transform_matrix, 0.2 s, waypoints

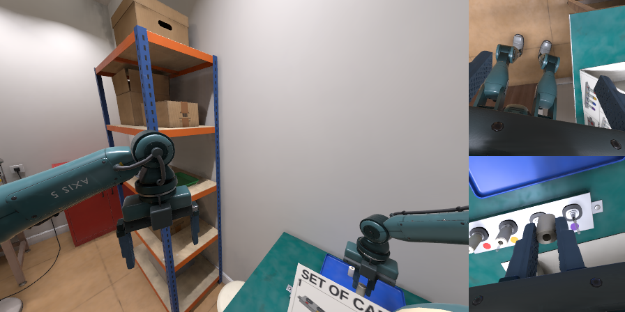R 252 -553 135, 1 0 -100, -94 -34 -1, 20. L 415 -43 372, 0 0 -100, 0 -100 0, 110. Base. Camera 112 -44 633, 86 -45 -24, -47 -88 0
right matrix: 0.342 -0.940 0.010 0.252 -0.940 -0.342 -0.004 -0.553 0.008 -0.008 -1.000 0.135; gripper: 0.020
left matrix: 1.000 0.001 0.001 0.415 0.001 -1.000 0.001 -0.043 0.001 -0.001 -1.000 0.372; gripper: 0.110
base: 0.000 0.000 0.000

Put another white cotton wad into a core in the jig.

right matrix: 0.359 -0.933 0.002 0.260 -0.933 -0.359 0.000 -0.519 0.001 -0.002 -1.000 0.134; gripper: 0.000
left matrix: 1.000 0.001 0.001 0.415 0.001 -1.000 0.000 -0.043 0.001 0.000 -1.000 0.372
